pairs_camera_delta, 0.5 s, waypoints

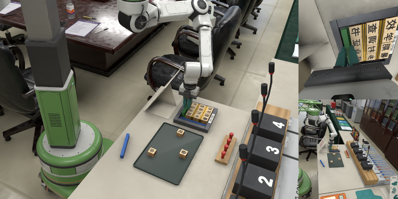R 202 33 1604, -3 79 61, 90 28 -32, 13. Base. Camera 1042, 3 -80 -61

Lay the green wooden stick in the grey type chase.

position x=-6 y=+4 z=+7 rotation rx=+0.1 ry=+0.0 rz=+0.0 grip=-5 | base forward=+0 left=+0 turn_left=+0.0
